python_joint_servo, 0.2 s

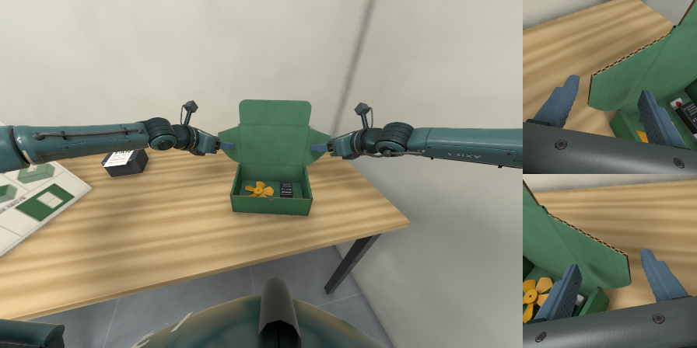R joints 109 48 -122 97 -112 13 -144, 629 -163 176, 71 50 -50, 58 -82 0, 66. L joints 102 52 -111 99 67 -19 32, 622 168 175, 71 -49 -50, -57 -82 0, 66. Torso joints 316. Base. Head 4 40. Camera 114 6 474, 76 5 -65, 7 -100 0
right.servo_j([1.903, 0.842, -2.131, 1.694, -1.947, 0.235, -2.515])
right.gripper.move(0.066)
left.servo_j([1.772, 0.912, -1.945, 1.728, 1.177, -0.335, 0.553])
left.gripper.move(0.066)
torso.move(0.316)
base.move(0.000, 0.000, 0.000)
head.move(0.069, 0.701)

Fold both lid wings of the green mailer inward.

right.servo_j([1.908, 0.842, -2.134, 1.697, -1.952, 0.235, -2.507])
left.servo_j([1.770, 0.887, -1.943, 1.701, 1.187, -0.334, 0.552])
torso.move(0.315)
